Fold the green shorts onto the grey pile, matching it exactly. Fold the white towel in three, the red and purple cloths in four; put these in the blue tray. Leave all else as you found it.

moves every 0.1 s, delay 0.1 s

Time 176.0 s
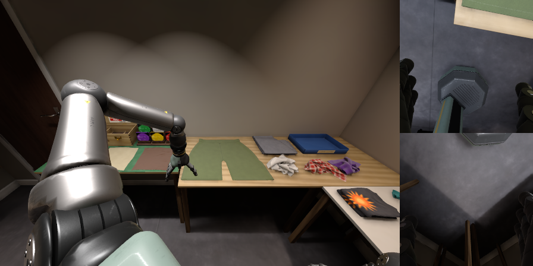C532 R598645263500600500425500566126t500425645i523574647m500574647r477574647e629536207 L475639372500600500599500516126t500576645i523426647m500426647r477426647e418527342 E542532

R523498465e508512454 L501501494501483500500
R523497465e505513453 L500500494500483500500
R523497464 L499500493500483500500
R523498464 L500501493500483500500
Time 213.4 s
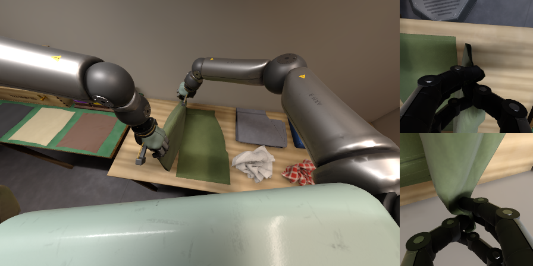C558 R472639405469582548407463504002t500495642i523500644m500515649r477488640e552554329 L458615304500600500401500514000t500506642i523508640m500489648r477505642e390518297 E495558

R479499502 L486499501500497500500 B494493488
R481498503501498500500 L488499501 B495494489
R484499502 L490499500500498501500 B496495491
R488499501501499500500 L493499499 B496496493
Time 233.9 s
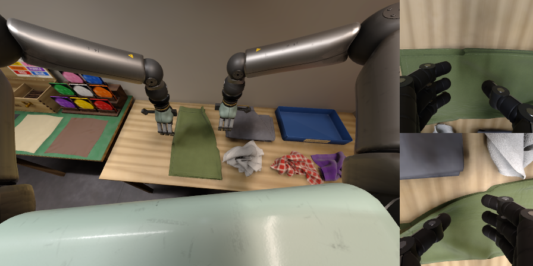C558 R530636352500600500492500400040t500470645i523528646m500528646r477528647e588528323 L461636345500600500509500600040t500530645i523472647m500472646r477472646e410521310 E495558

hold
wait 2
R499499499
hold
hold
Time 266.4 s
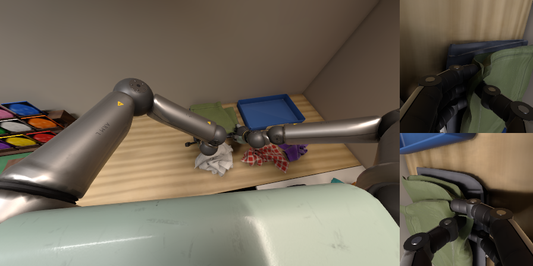C558 R551665356488576564514565425003t500492643i523491641m500512648r477502645e625564296 L501664348489577563487436576003t500517644i523505644m500497646r477501644e455562318 E495558

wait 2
R500500497 L498500497
R499500496500501500500 L498500495
R498500495 L498500494
R498500495 L497500495
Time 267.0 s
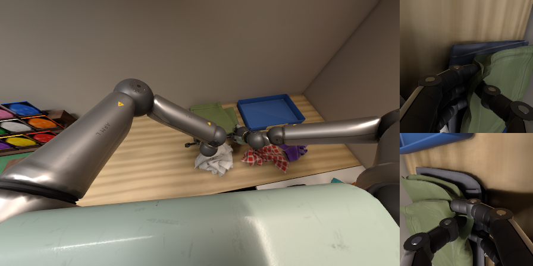C558 R551665355489576564513565425003t500492643i523491641m500512648r477502645e625565296 L501665346489577563487436576003t500517644i523505644m500497646r477501644e455562317 E495558

R498500494 L497500495
R498500494 L497500495501499499500
R498500496 L498499496
L498499497500500500500
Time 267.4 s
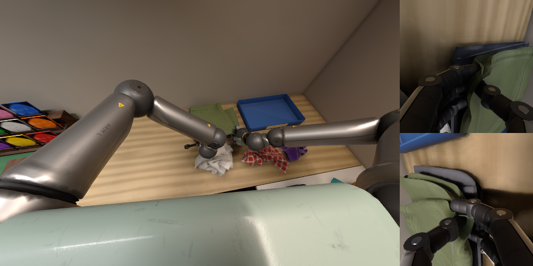C558 R550665354489576564513565425003t500492643i523491641m500512648r477502645e624565296 L500665345489576564486436575003t500518644i523505644m500497646r477501644e455563317 E495558

L499499498
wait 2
Rt500520488 Lt500477489m500515493
Rt500512493i500506502m500488495r500496497 L499498498t500484493i500500499m500507496r500501498
R499498498t500496499i500517504m500502498r500511500 Lt500497499i500485502m500491500r500486502
R499498498499500499500t500484502i500530506m500511499r500516501 L499497498t500507501i500479502m500482500r500481502
R499497498t500482503i500528505m500512499r500519501 L499497497t500510502i500474502m500481500r500482501
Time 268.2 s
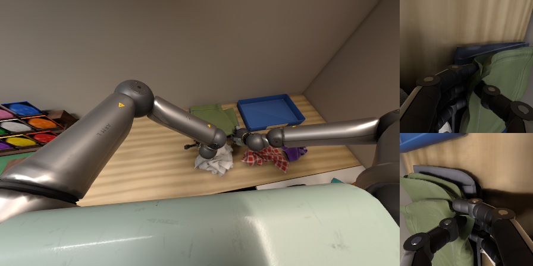C558 R550665353489576563513564425006t500490642i523499643m500514647r477507645e624565296 L500665345489577563487436575007t500516643i523497645m500492647r477494645e454563317 E495558

Rt500481502i500525502m500511499r500516501 Lt500511502i500478501m500484500r500483501
Rt500491501i500513501m500505500r500509501 L500498498t500506501i500488500m500493500r500490500
R499498499t500497500i500504500m500501500r500503500 Lt500502500i500497500m500498500r500495500
R499498498t500501500i500499500 L500498498m500501500
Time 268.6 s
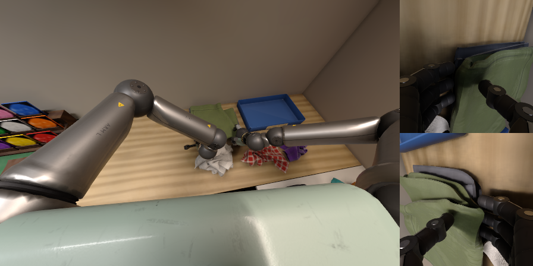C558 R550665353489577563513564424035t500473645i523526647m500525646r477524647e624565296 L500664344489577563486436575033t500526645i523475646m500475647r477476646e455563317 E495558

R499498498 L499498498
R500498498 L499497498
hold
R499498499
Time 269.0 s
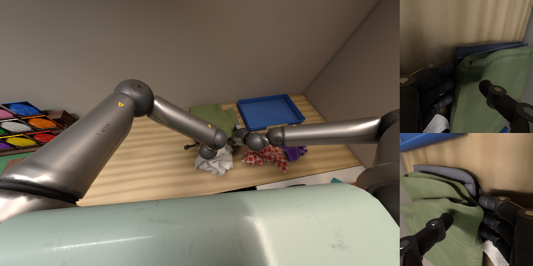C558 R550664353489577563513564424033t500474645i523525646m500524647r477524646e625565295 L500664344489577563486436575032t500526645i523476647m500476646r477476646e455562318 E495558

hold
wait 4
L498499498
hold
hold
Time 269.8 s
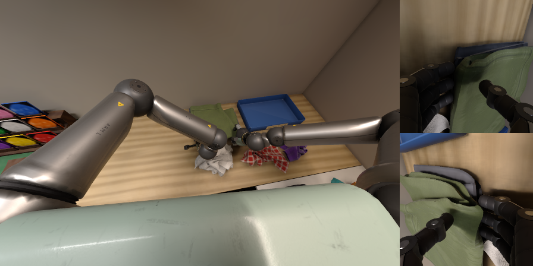C558 R550664353489577563513564424033t500474645i523525646m500524647r477524646e625564295 L500664344489577563486436575032t500526645i523476647m500476646r477476646e454562318 E495558

hold
R501494495 L500495495
R502489491 L500490491
R502487489 L501487489e509488500
R501487489 L501487489500500501500e515481500
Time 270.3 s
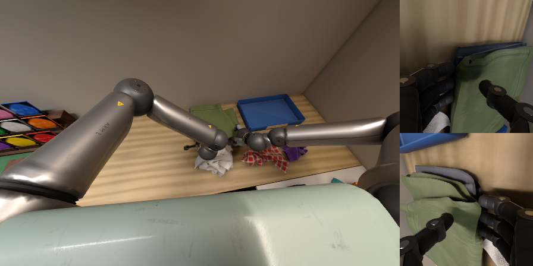C558 R551661351489577563513564424033t500474645i523525646m500524647r477524646e627563293 L500661342489577563486436575032t500526645i523476647m500476646r477476646e456560318 E495558

R501488489 L500487490e513482500
R502488489 L500488490e512485498
R502488490501500501500 L500489490e513483498
R502487490500501501500 L499487490e510484498
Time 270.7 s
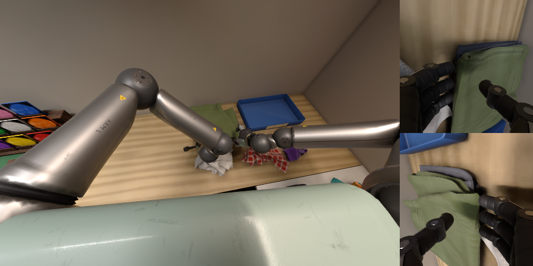C558 R552656346489577563513564424033t500474645i523525646m500524647r477524646e630561289 L501656338489577563487436576032t500526645i523476647m500476646r477476646e462552317 E495558

R504484490496505503500 L493484489497497498500e498480502
R506479492492510504500 L487480488493493495500e487471503
R508478493490512505500 L484478489492492494500e481466503
R509477493490512505500 L484478489492492494500e480464501
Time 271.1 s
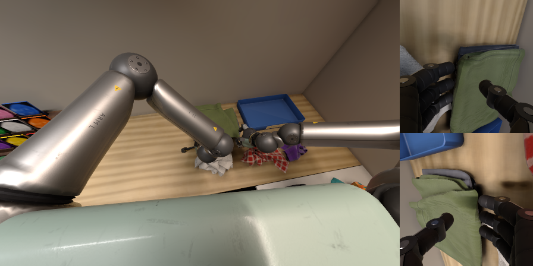C558 R554649343491581558503559419033t500474645i523525646m500524647r477524646e631556288 L497649333489581558479441578032t500526645i523476647m500476646r477476646e458541318 E495558

R511479492489513505500 L484479488492492494500e479465499
R512478493489513505500 L485478487491492494500e475466498
R511477493489513505500 L485478487491492494500e470472498
R510478492489513505500 L485478488492492494500e465479498
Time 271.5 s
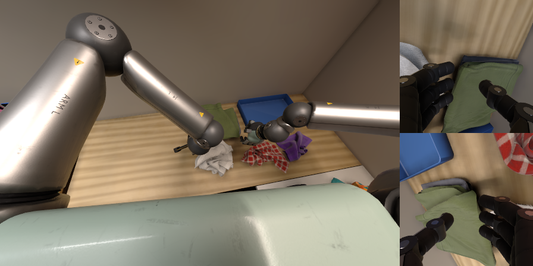C558 R559640340493588547483545412033t500474645i523525646m500524647r477524646e632549287 L491640328490588546465454582032t500526645i523476647m500476646r477476646e448526317 E495558

R509478492490512504500 L484478488492491494500e463483497
R509479493491511504500 L485480489492492494500
R505487496494507503500 L490488493495495496500
R501495498497503501500
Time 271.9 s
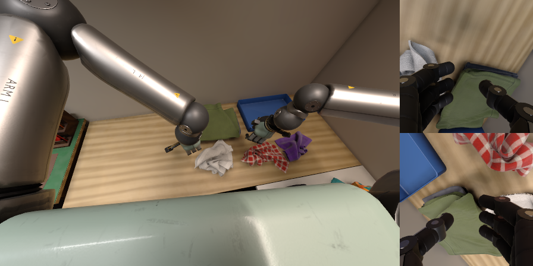C558 R564631337494593535465531411033t500474645i523524646m500524647r477524646e634545285 L486631323494594535452467581032t500526645i523476647m500476646r477476646e434520316 E495558

R500499499 L500499499
hold
hold
hold
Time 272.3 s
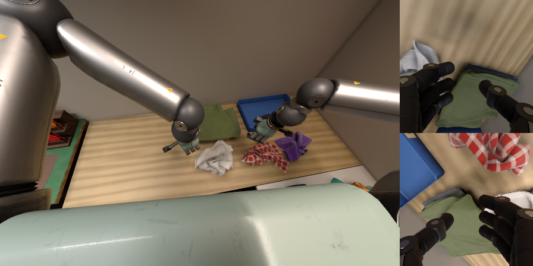C558 R564631337494594533464529411033t500474645i523524646m500524647r477524646e633545285 L485631323494594534451467581032t500526645i523476647m500476646r477476646e434520316 E495558

R498499499 L498500499
R498499499 L498500499
hold
hold
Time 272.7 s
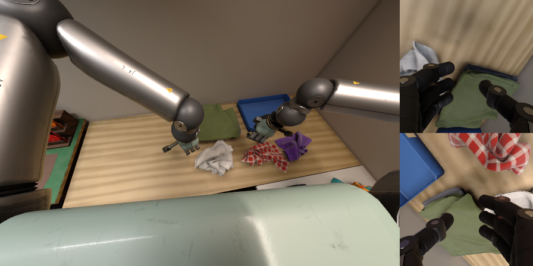C558 R564631337494594534464529411033t500474645i523524646m500524647r477524646e633545286 L485631323494594534451467581032t500526645i523476647m500476646r477476646e434520316 E495558

R491504511500496499500
R483508524499492498500
R479509530498490497500
R479509530498489497500
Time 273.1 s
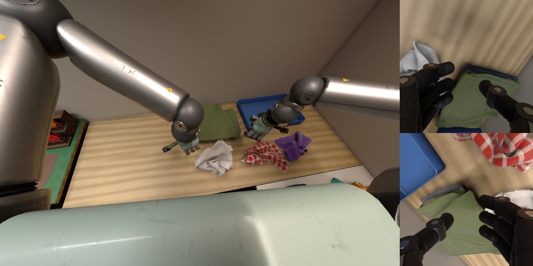C558 R559634344493595532472529409033t500474645i523524646m500524647r477524646e627545295 L485631323494594534451467581032t500526645i523476647m500476646r477476646e434520316 E495558

R480509529498490497500e476499529
R481509528499490497500e475499528
R480508529499490498500e474501527
R480509528498490498500e473501525
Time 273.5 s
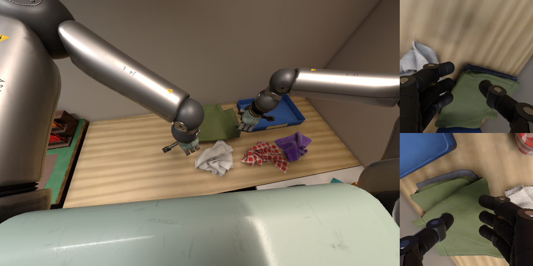C558 R551638356493596528488527404033t500474645i523524646m500524647r477524646e617545307 L485631323494594534451467581032t500526645i523476647m500476646r477476646e434520316 E495558

R480508529499490498500e472501524
R480508529499490497500e471504523 Le499500500
R480508529499490497500e469505522
R480509529499490497500e467503521
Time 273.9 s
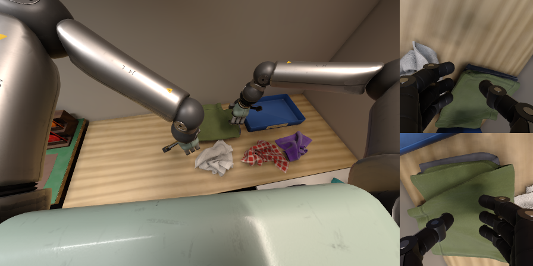C558 R542642369493597524503524403033t500474645i523524646m500524647r477524646e604546317 L485631323494594534451467581032t500526645i523476647m500476646r477476646e434520315 E495558

R481509529498490497500e466504520
R481508528498490497500e463505519
R480508528499490498500
R480508529499490498500
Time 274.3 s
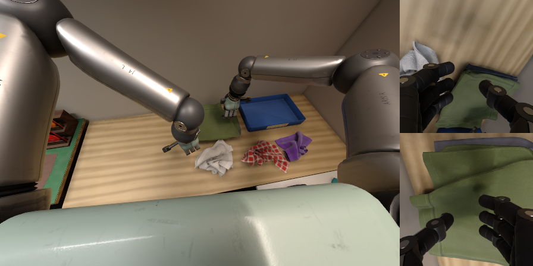C558 R534646382493598520519521404033t500474645i523524646m500524647r477524646e589548324 L485631323494594534451467581032t500526645i523476647m500476646r477476646e434520315 E495558

R480509529499490497500
R481509527499491497500
R487510518500494498500
R493511509
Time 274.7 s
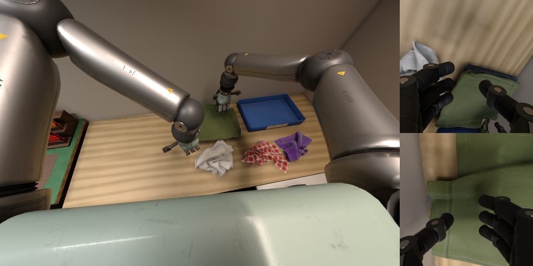C558 R526651394494598516533517407033t500474645i523524646m500524647r477524646e572551329 L485631323494594534451467581032t500526645i523476647m500476646r477476646e435520315 E495558

R497512505
R498512504
R497513504
R496512505
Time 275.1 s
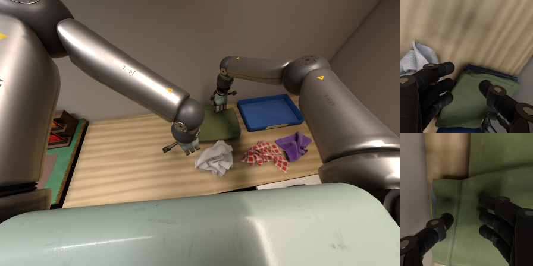C558 R525657397494598517534518408033t500474645i523524646m500524647r477524646e567555329 L485631323494594534451467581032t500526645i523476647m500476646r477476646e434520315 E495558

R496512505
R497511504
R498507502
hold
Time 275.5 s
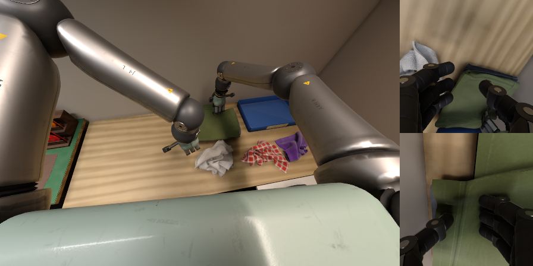C558 R523662400494598517534518408033t500474645i523525646m500524647r477524646e562559329 L485631323494594534451467581032t500526645i523476647m500476646r477476646e435520315 E495558

hold
hold
Ri500499500m500499500
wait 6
R500500498r500501501
hold
hold
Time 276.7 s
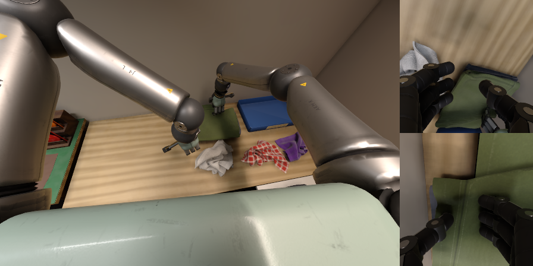C558 R523663400494598517534518408032t500474645i523524647m500524646r477524647e562559329 L485631323494594534451467581032t500526645i523476647m500476646r477476646e435520315 E495558

hold
hold
hold
R500500499i500500501
Rm500500501
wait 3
R499500500m500501500r500500499
R498500501i500500499
R498500501500500500500m500501499
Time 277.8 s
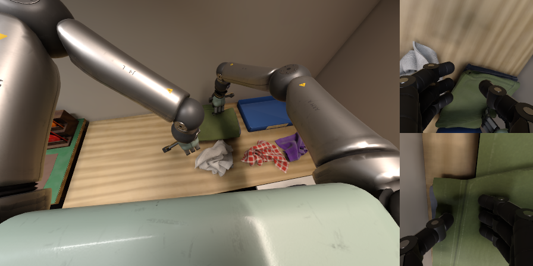C558 R523663400494598517534518408033t500474645i523524647m500524647r477524646e561560329 L485631323494594534451467581032t500526645i523476647m500476646r477476646e435520315 E495558

R498499502m500500499
R498499502
R498499501
R498499501r500500501
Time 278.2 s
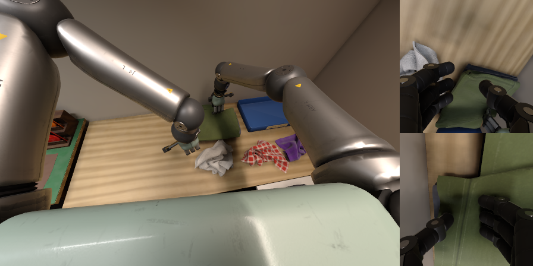C558 R522663401494598516534517407033t500474645i523524646m500524646r477524646e559560329 L485631323494594534451467581032t500526645i523476647m500476646r477476646e435520315 E495558

R498499501
R498499501
R498499501
Rr500499500
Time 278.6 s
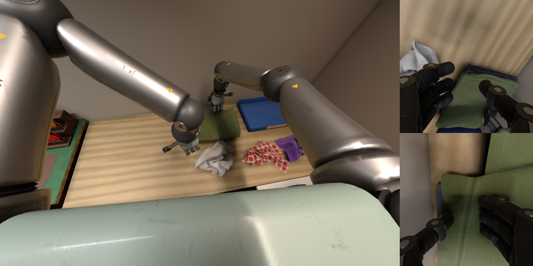C558 R522663403494598516534517407033t500474645i523524646m500524646r477525647e556561329 L485631323494594534451467581032t500526645i523476647m500476646r477476646e435520315 E495558

hold
hold
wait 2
R502500498
Rr500499499
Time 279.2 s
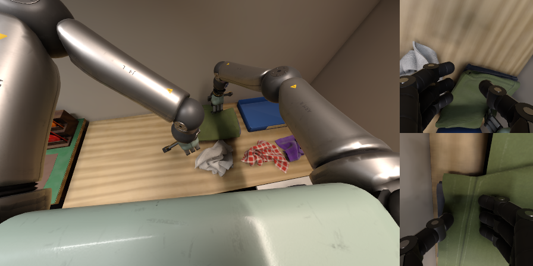C558 R522663403494598516534517408033t500474645i523524646m500524646r477524647e557561329 L485631323494594534451467581032t500526645i523476647m500476646r477476646e435520315 E495558

hold
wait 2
R500492497
R501485496
R501481496500501501500
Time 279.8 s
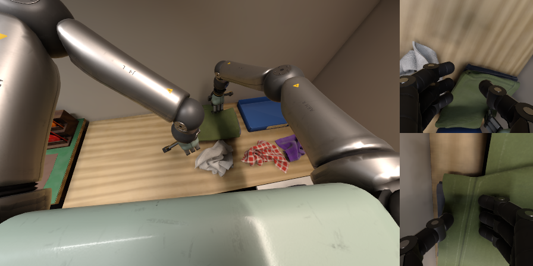C558 R522660402494598517534518408032t500474645i523524646m500524646r477523646e559559329 L485631323494594534451467581032t500526645i523476647m500476646r477476646e435520315 E495558

R502482494499501501500r500501500
R508481487498502500500
R515481480498504500500
R518481477498505500500
